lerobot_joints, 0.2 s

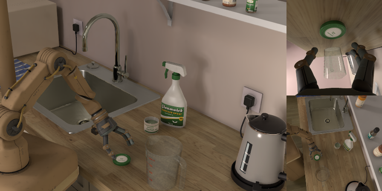R joints -79 46 104 -81 53 40, 272 309 52, 67 -2 -75, 12 99 8, 80, tips 0 -47 122, 10 47 123, -10 47 123. Torso joints 523. Camera 889 -739 886, -41 79 -45, 88 47 3
{"j1.pos": -78.7, "j2.pos": 46.1, "j3.pos": 104.1, "j4.pos": -81.4, "j5.pos": 52.6, "j6.pos": 39.9, "grip.pos": 75, "thumb_x.pos": 0.0, "thumb_y.pos": -47.5, "thumb_z.pos": 122.3, "index_x.pos": 9.7, "index_y.pos": 46.6, "index_z.pos": 122.9, "middle_x.pos": -9.7, "middle_y.pos": 46.6, "middle_z.pos": 122.9, "t1.pos": 523.4}

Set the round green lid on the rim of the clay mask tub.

{"j1.pos": -78.9, "j2.pos": 50.4, "j3.pos": 102.8, "j4.pos": -83.8, "j5.pos": 51.4, "j6.pos": 44.2, "grip.pos": 75, "thumb_x.pos": 0.0, "thumb_y.pos": -47.7, "thumb_z.pos": 122.3, "index_x.pos": 9.7, "index_y.pos": 46.7, "index_z.pos": 122.7, "middle_x.pos": -9.7, "middle_y.pos": 46.7, "middle_z.pos": 122.7, "t1.pos": 523.4}
